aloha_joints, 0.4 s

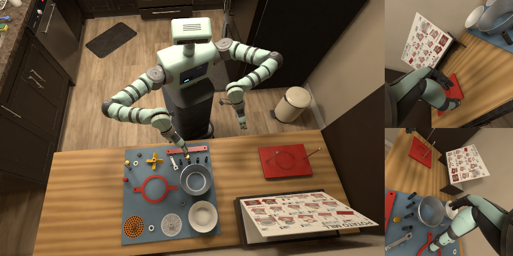R joints 89 88 -52 108 118 -91 45, 506 -290 286, 3 -15 -99, 91 42 -4, 81, tips 13 -10 103, 18 89 104, 3 90 105. L joints 109 51 -76 110 101 -106 102, 516 74 222, 7 22 -97, -98 19 -3, 31, tips 13 -18 104, 18 -61 106, 4 -61 105. Torso joints 226. Base. Camera 836 -372 1207, -38 19 -90, 46 89 -1
[1.902, 0.894, -1.333, 1.919, 1.764, -1.843, 1.774, 0.38, 0.013, -0.018, 0.104, 0.018, -0.061, 0.106, 0.004, -0.061, 0.105, 1.556, 1.531, -0.909, 1.892, 2.067, -1.596, 0.789, 1.00, 0.013, -0.010, 0.103, 0.018, 0.089, 0.104, 0.003, 0.090, 0.105, 0.226, 0.000, 0.000, 0.000]

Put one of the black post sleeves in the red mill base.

[1.901, 0.892, -1.333, 1.913, 1.764, -1.843, 1.771, 0.38, 0.013, -0.018, 0.105, 0.018, -0.061, 0.106, 0.004, -0.061, 0.106, 1.556, 1.529, -0.909, 1.887, 2.067, -1.596, 0.786, 1.00, 0.013, -0.010, 0.103, 0.018, 0.089, 0.104, 0.003, 0.090, 0.105, 0.226, 0.026, -0.007, -0.156]
